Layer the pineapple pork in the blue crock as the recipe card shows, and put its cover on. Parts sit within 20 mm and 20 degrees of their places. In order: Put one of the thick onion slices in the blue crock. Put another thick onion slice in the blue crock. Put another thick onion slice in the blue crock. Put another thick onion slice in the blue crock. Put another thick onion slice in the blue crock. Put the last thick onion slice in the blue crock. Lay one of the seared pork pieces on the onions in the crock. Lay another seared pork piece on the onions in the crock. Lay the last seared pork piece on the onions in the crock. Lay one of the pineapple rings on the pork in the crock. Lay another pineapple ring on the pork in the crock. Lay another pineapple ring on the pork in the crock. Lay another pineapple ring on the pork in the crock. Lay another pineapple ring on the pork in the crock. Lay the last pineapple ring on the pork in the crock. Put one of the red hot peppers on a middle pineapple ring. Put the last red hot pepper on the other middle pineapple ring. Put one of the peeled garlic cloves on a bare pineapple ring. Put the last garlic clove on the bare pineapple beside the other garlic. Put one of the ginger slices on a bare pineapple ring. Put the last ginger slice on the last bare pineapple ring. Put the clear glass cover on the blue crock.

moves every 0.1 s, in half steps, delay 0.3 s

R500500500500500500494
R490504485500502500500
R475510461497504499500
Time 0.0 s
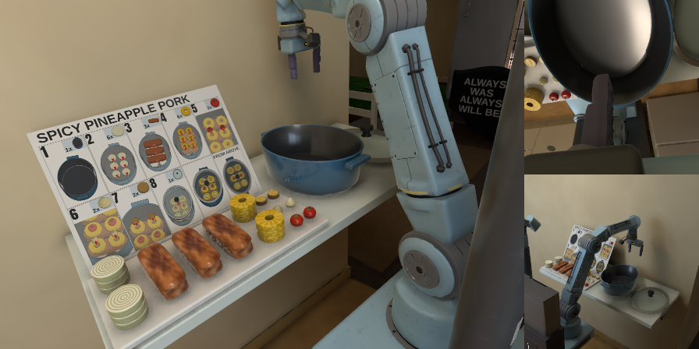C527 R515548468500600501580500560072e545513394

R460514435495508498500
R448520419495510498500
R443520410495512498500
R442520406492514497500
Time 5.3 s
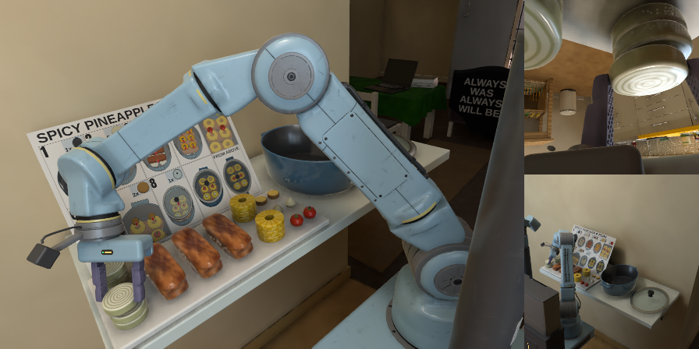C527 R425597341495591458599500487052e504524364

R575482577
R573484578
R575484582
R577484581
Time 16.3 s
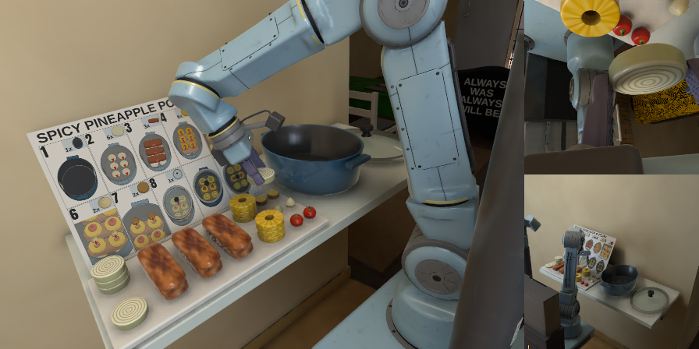C527 R490578390542591498504500600052e543507369

R573500578
R573504578
R572508581
R573510578
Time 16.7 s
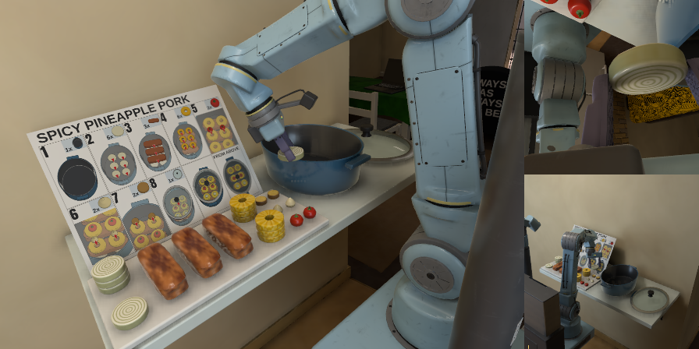C527 R507575407542591498504500600052e552506367

R573512578
R566512573501500502500
R553510559
R536504538
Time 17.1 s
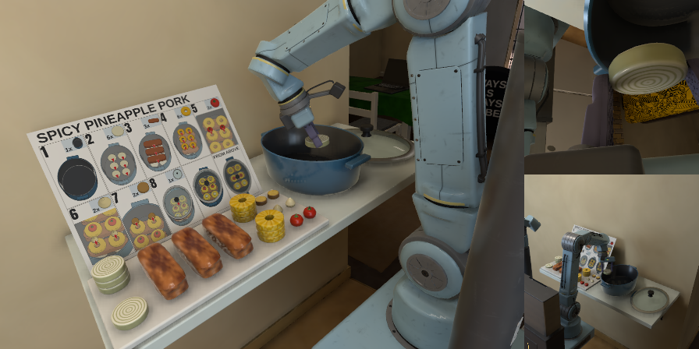C527 R524577424543590498504500600052e555506368

R515502517
hold
R500500500
hold
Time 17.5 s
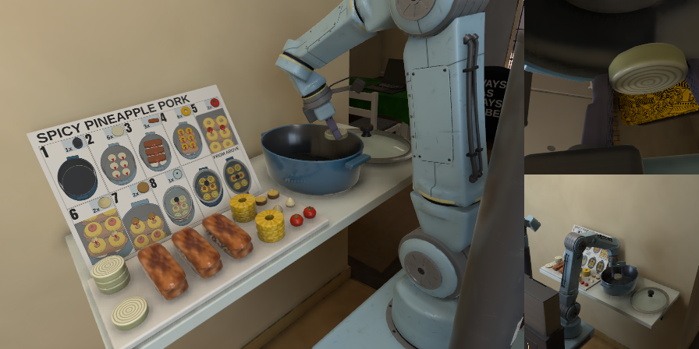C527 R537579436542591498504500600052e555506372

R500514500
R498542501
R498570501
R499586498
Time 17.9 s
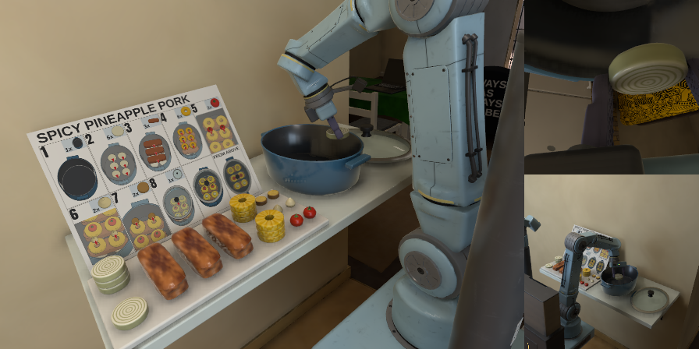C527 R537579437542591498504500600052e555506372

R499584498
R500572500
R500556500
R500540500
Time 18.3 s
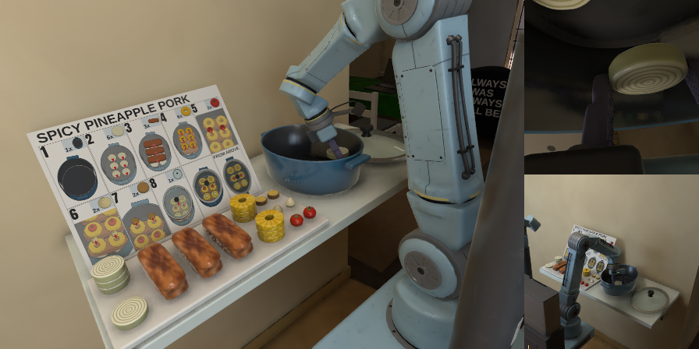C527 R537595437542591498504500600052e552507377

R500522500
hold
hold
R500500500
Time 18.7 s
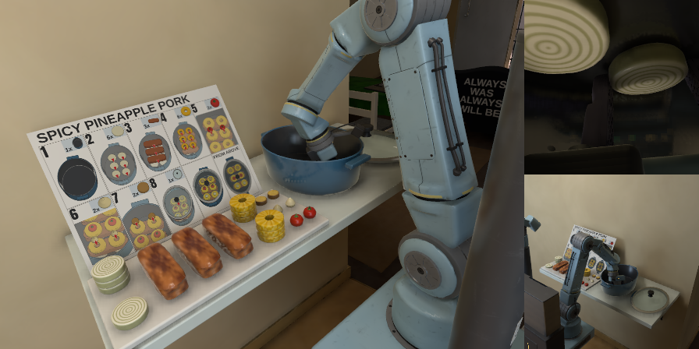C527 R537606437542591498504500600052e548509383

hold
R500500500500500500512
hold
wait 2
R499486498
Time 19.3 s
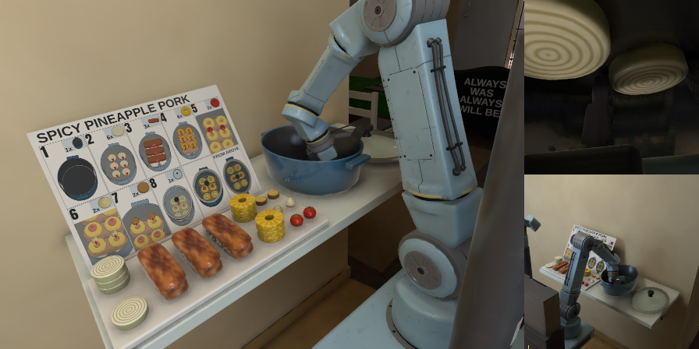C527 R537607437542591498504500600054e548509383

R500460496
R496432491
R489410486499500503500
R475408470501502506500
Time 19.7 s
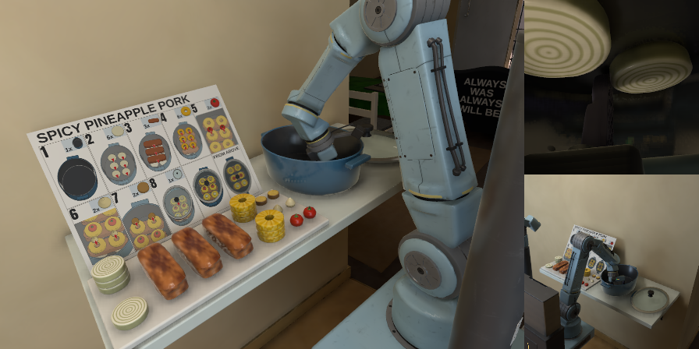C527 R537605437542591498504500600064e549509383

R455424448501502506500
R438448432499502507500
R429472421500502509500
R427490417500502509500
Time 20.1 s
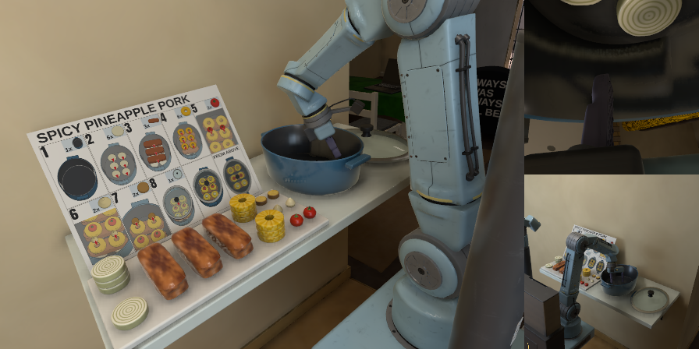C527 R534588433540592499505500600064e554506372

R426496416500502509500
R426498416500502509500
R426498416500502509500
R424502417499502512500
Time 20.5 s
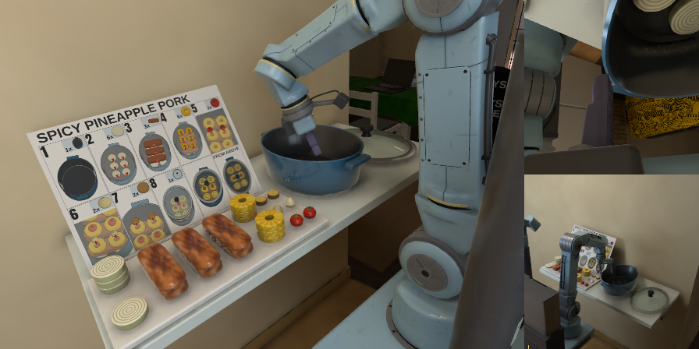C527 R519580417534594499506499600064e557505365

R425506414499502512500
R426510416501502511500
R424512415501502511500
R424514417499502512500
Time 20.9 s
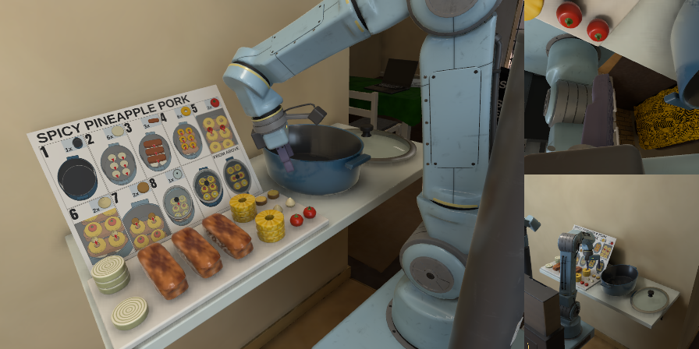C527 R501580399527596499507499600064e556505362

R424514417499502512500
R424514417501504511500
R427514417501504511500
R424516417499502512500
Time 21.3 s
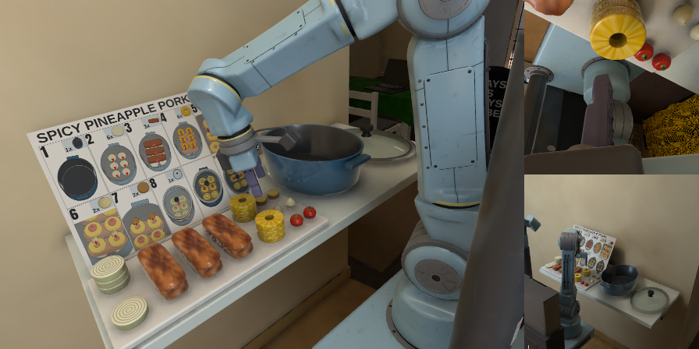C527 R485582381519598499508499600064e550506363

R424516415499502512500
R424514415501502511500
R424514415500502509500
R425514418500502509500
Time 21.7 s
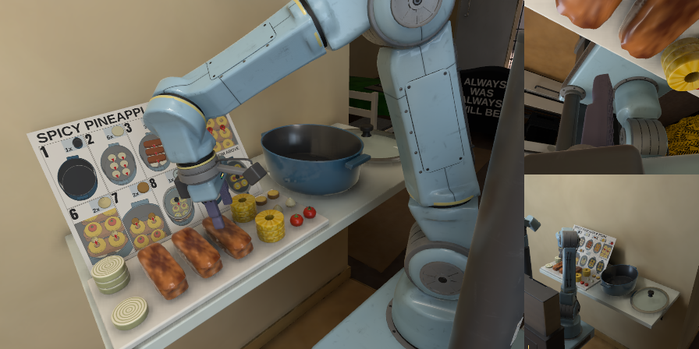C527 R468585363511599499511499599064e539508365

R425514418500502509500
R432512424500500509500
R444512438
R462508458500500504500
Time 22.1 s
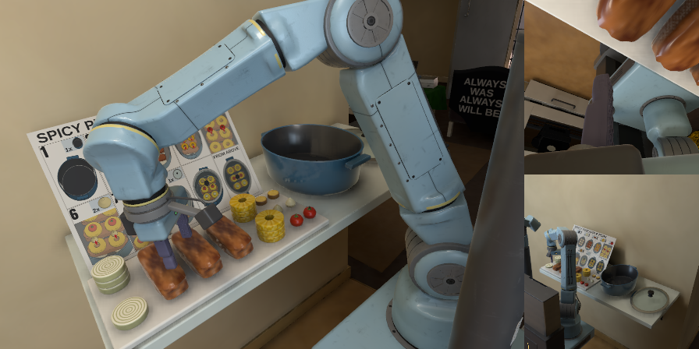C527 R450588344505600500512500599064e523513364

R481504483
R496500497
hold
hold
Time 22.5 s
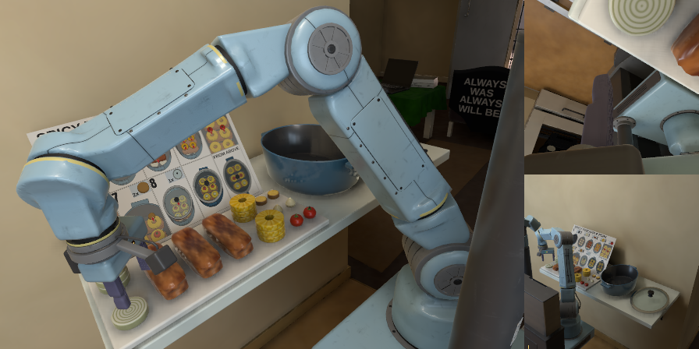C527 R438590331500600500512500599064e511519360

R479516508
R462534514
R468556511
R487562504
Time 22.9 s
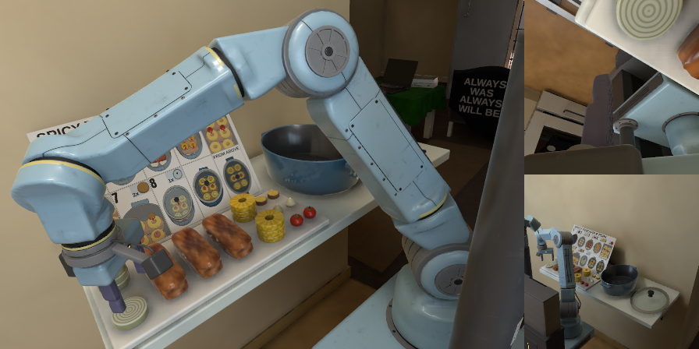C527 R437591330500600500512500599064e511520360

R496552502
R500536500
R500516500
R500504500
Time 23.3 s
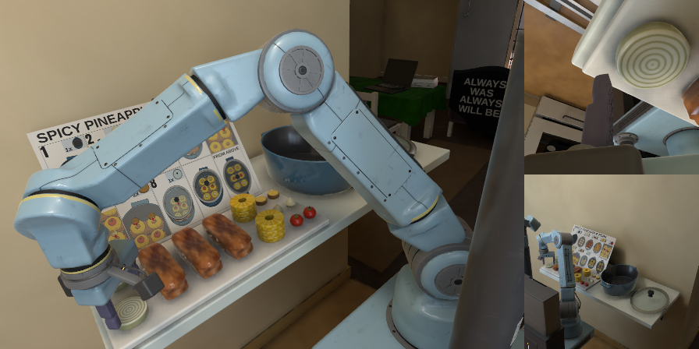C527 R431603333500600500512500599064e504525361

hold
hold
R500500500500500500486
hold
hold
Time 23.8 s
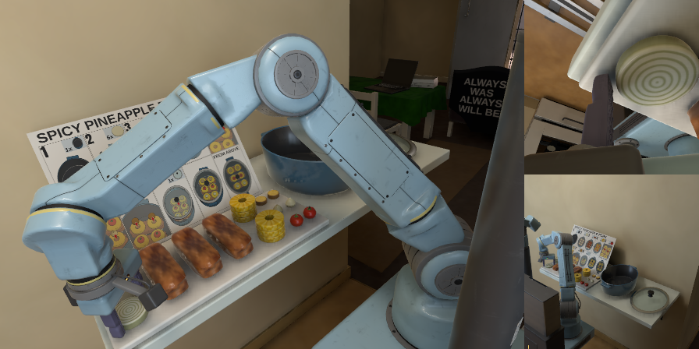C527 R431606333500600500512500599064e502526361

hold
hold
hold
R500488500
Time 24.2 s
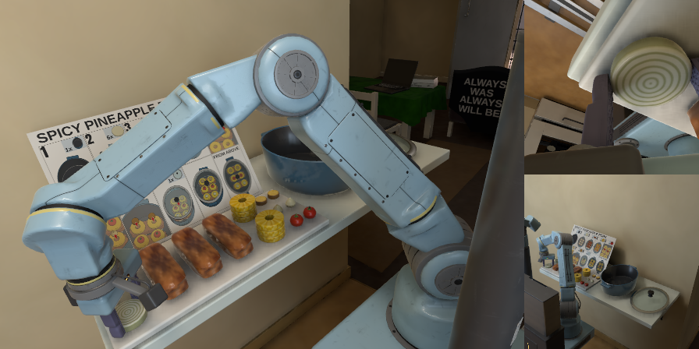C527 R431606333500600500512500599054e502526361

R501468502500500500497
R506442508
R515418522500500500497
R529416542500500500497
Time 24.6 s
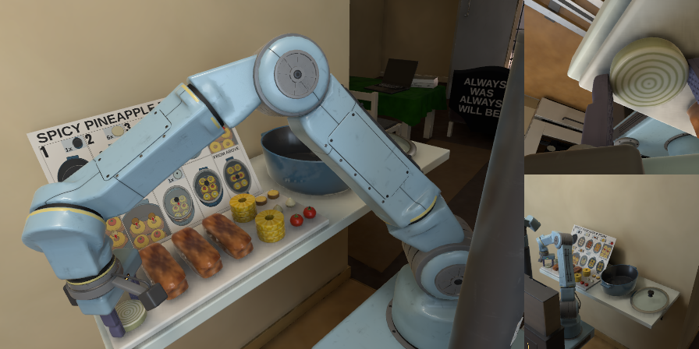C527 R431605333500600500512500599052e502525361

R546436564
R558462583
R562482588
R563492590
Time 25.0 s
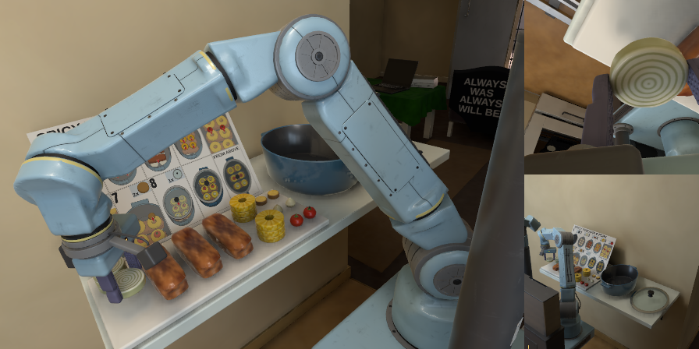C527 R435590337499600500513500599052e510520362

R564496591
R564496591
R563494590
R564494591
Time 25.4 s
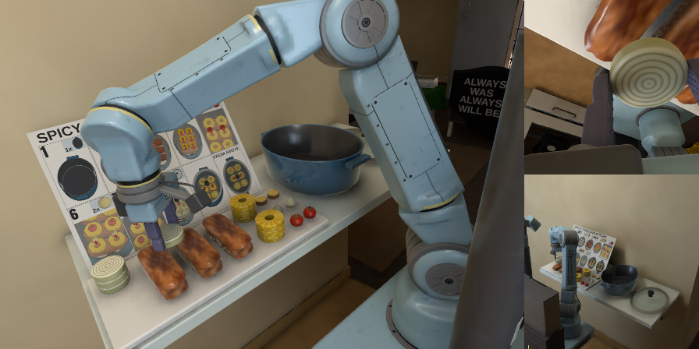C527 R449584356499600500512500599052e527512367

R564496591
R564496591
R564494591
R564494591
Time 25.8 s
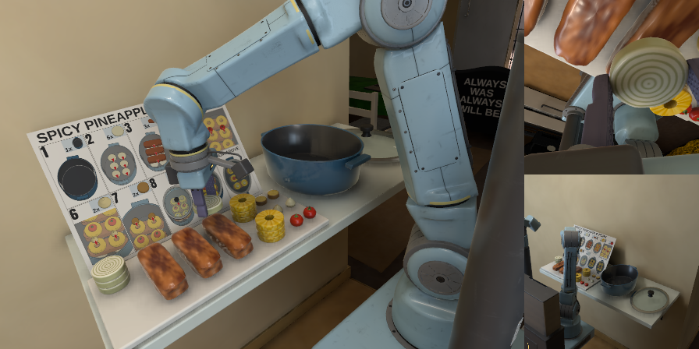C527 R463583375499600500513500599052e541508367

R564494591
R563496590
R565496593
R564496591
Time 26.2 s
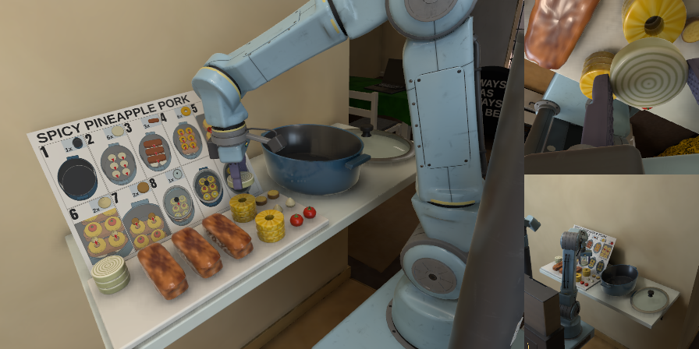C527 R478582395500600500512500599052e550506366

R562494592
R563494590
R565496593
R558496583
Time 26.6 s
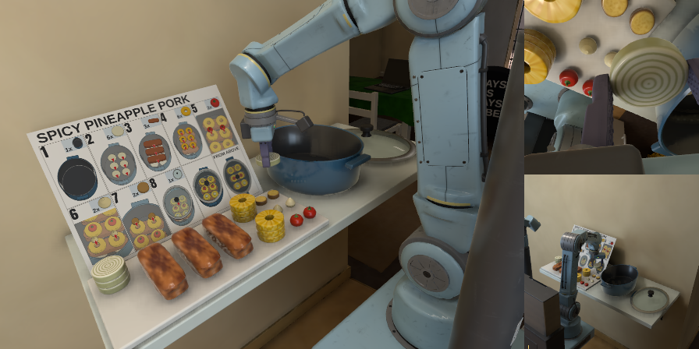C527 R493581415500600500512500599052e554505366

R550496571
R533496546
R514500520
R502500504
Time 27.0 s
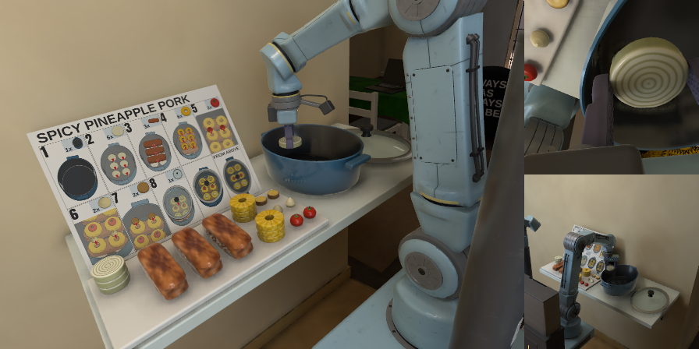C527 R507580434500600500512500599052e554506371

hold
hold
R498528501
R498560501
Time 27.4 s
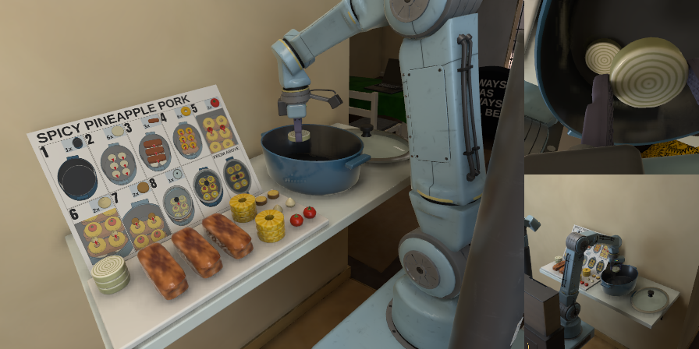C527 R512580440500600500512500599052e554506374

R500582500
R501588497
R500582500
R500566500
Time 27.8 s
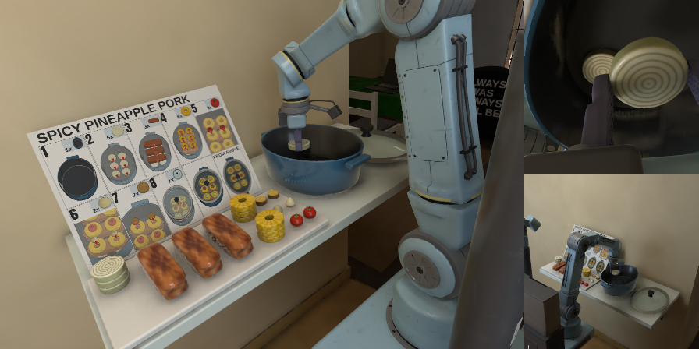C527 R512588440500600500512500599052e553507376

R500546500
R500528500
R500516500
hold
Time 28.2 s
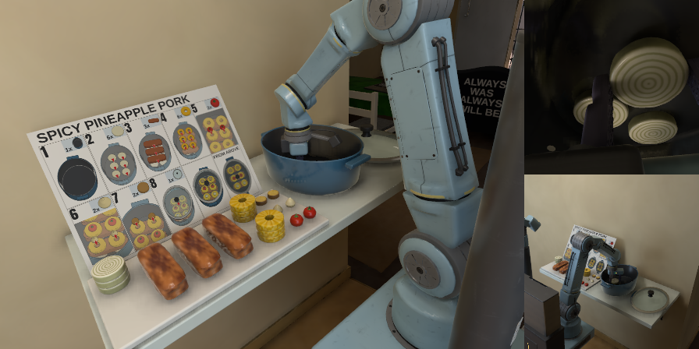C527 R512605440500600500512500599052e549509382

R500502500
hold
R500502500500500500512
hold
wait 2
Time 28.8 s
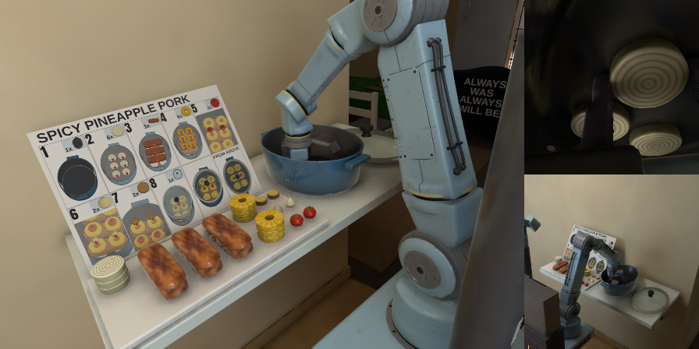C527 R512607440500600500512500599052e548509384

R500494500
R499472498
R497446495
R496418491499500498500
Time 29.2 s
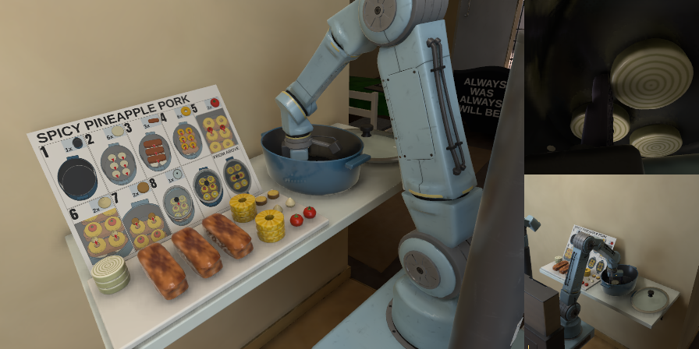C527 R512608440500600500513500599064e548509384

R489402487
R473404471499500498500
R455422453498500496500
R438452436500500496500
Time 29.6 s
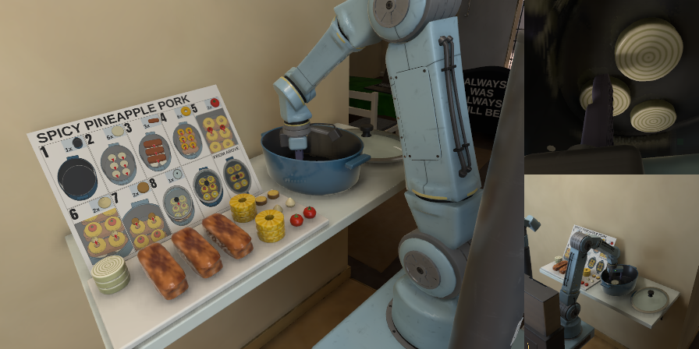C527 R511597439501600500513500599064e551508379

R429474426500500496500
R423490419497500495500
R422498420497500495500
R423504422500500496500
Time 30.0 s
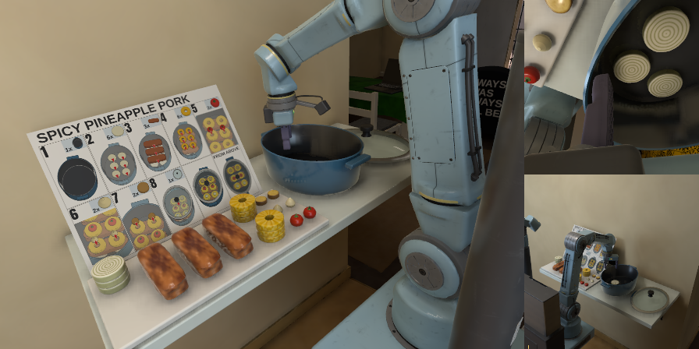C527 R502580430503600500513500599064e553506371

R424506421500500496500
R423506419498500496500
R423504419498500496500
R423504419500500496500
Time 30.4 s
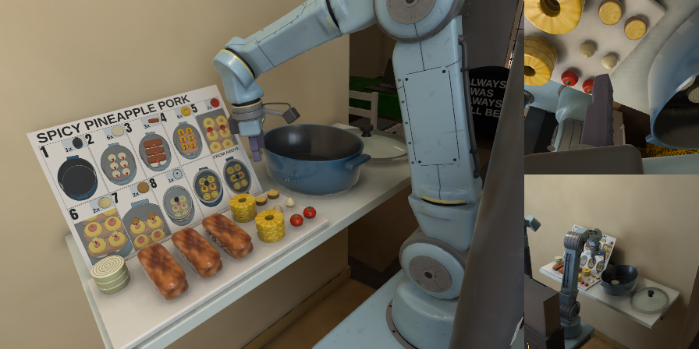C527 R485578413506600499513500599064e548507371

R423506422500500496500
R422506420498500496500
R424506421498500496500
R423506419498500496500
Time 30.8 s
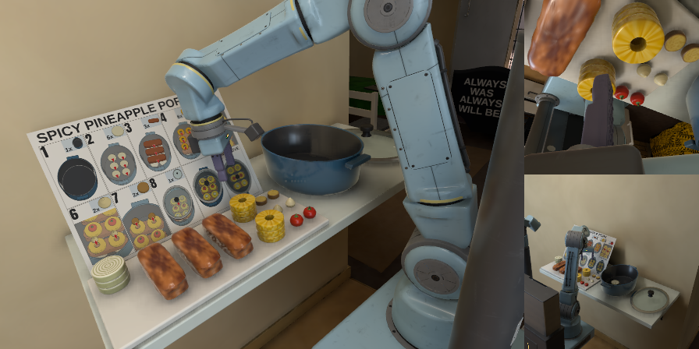C527 R467579396510600499513500599064e538509373

R422506420498500496500
R422506420500500496500
R423506419
R424506421499500498500
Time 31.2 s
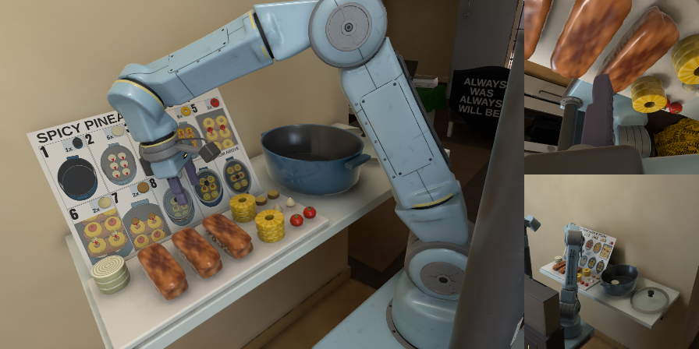C527 R450581378513599498513500599064e523515373

R425506423498500496500
R435506434
R447504446
R474500473
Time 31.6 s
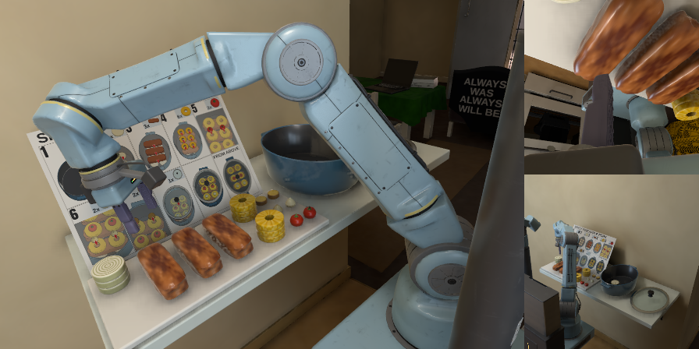C527 R432582361516599498513500599064e505524369

R491502491
hold
hold
R492522506
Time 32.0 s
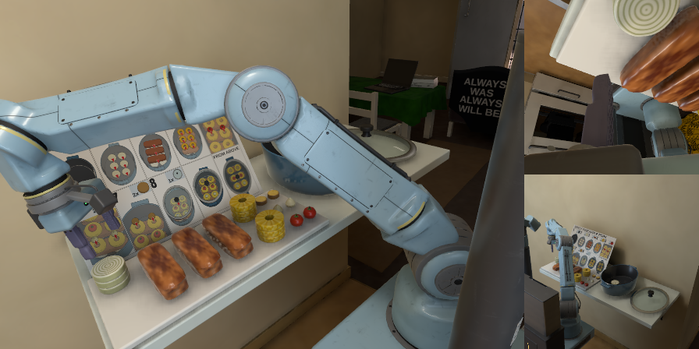C527 R421583350517598498513500599064e492534363

R485546510
R482562509
R487558506
R493546503
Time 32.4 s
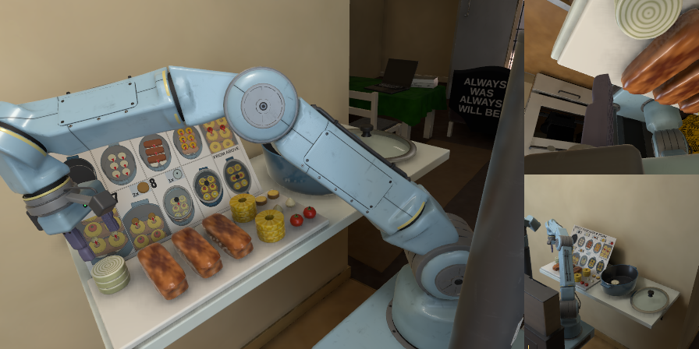C527 R420584350517599498513500599064e492535363

R498532501
R502514499
R500504500
hold
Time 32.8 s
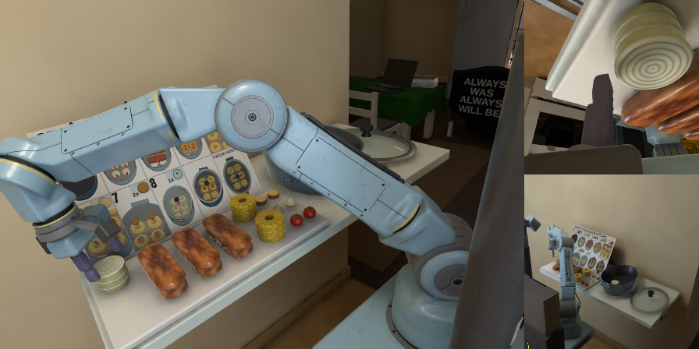C527 R417597352517599498513500599064e489538365

hold
R500500500500500500485
hold
hold
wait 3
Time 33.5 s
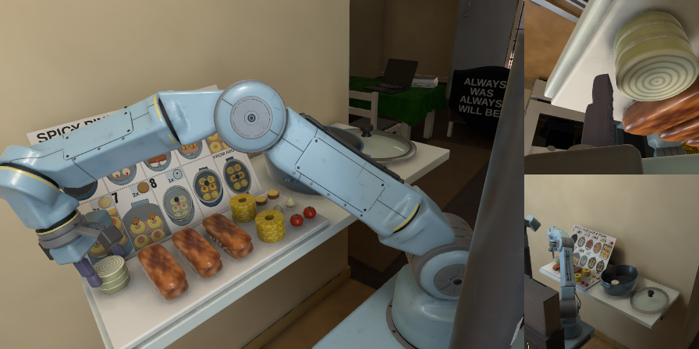C527 R417598352517599498513500599064e488539365

hold
hold
R501498502
R504482505
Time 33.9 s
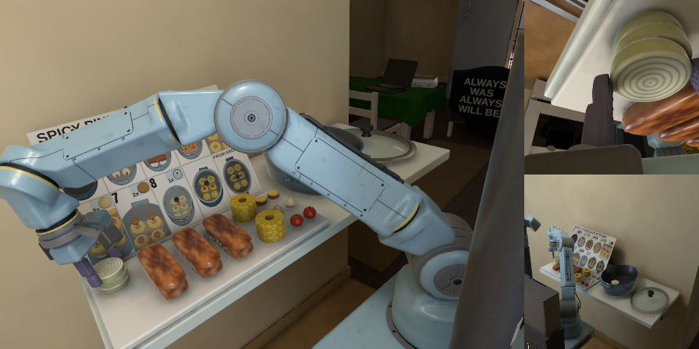C527 R417598352517599498513500599054e488539365

R512466512
R534464535
R558472556
R571476570e569444542
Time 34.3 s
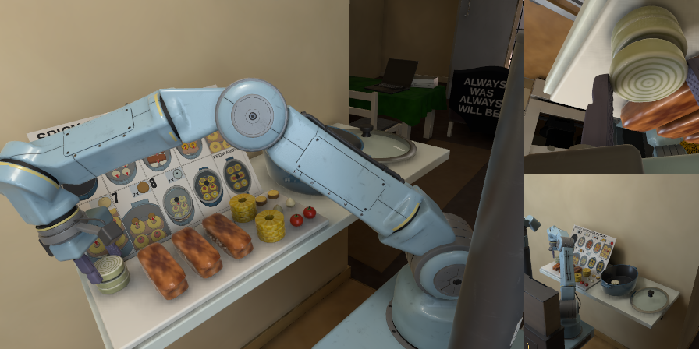C527 R418596352517599498513500599052e489538365

R574482571
R575486573
R576486570
R575486573
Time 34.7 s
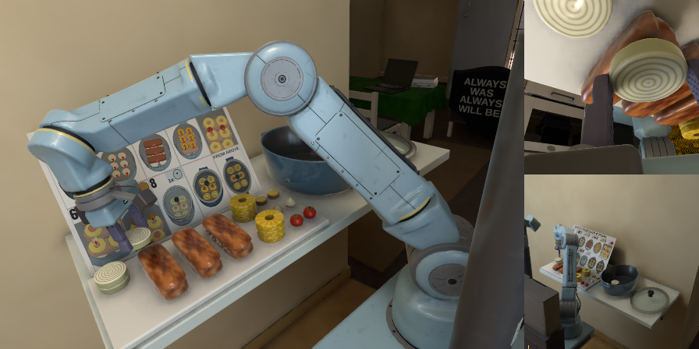C527 R431590365517599498513500599052e500528371

R575486573
R575486573
R576486575
R576486575
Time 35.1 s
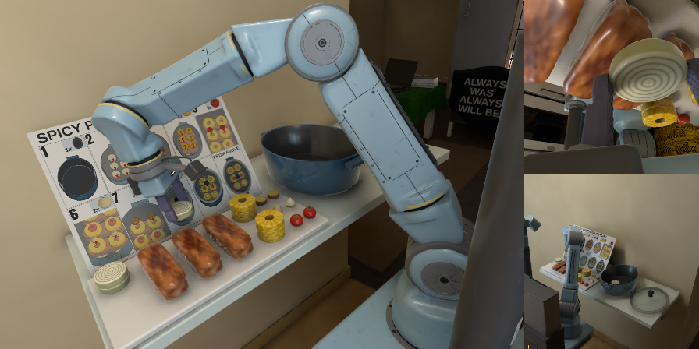C527 R448587380517599498513500599052e516518376

R575486573
R575486573
R574486571
R575486573
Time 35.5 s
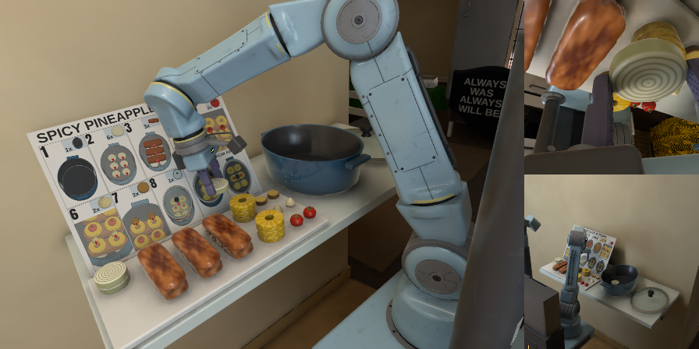C527 R465584396517599498513500599052e531512377

R575486573
R575488573
R574492571
R576494575
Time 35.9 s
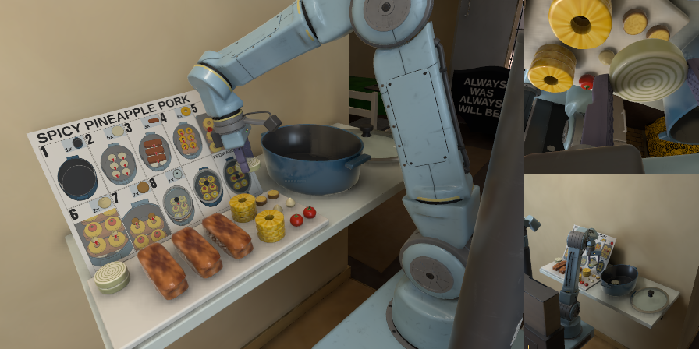C527 R482581411517599498513500599052e542509375

R575496573
R576498575
R576498575
R575498573
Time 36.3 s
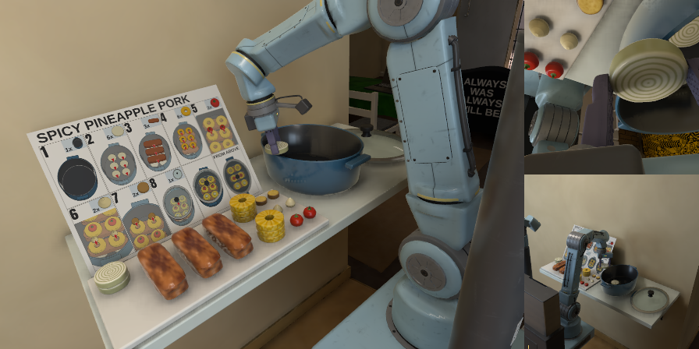C527 R499579427517599498513500599052e548507375

R574500571
R563500561
R548500548
R526500527
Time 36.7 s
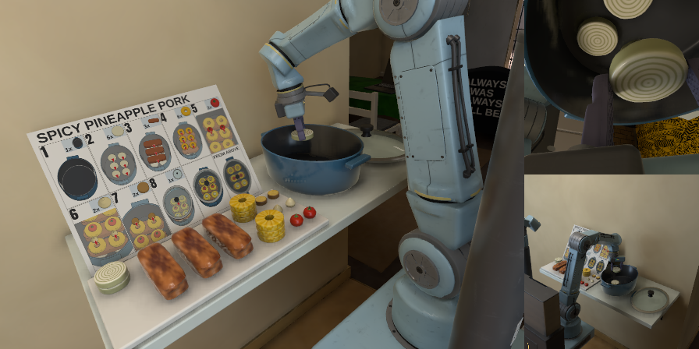C527 R517579442517599498513500599052e552507378

hold
hold
hold
R500528500
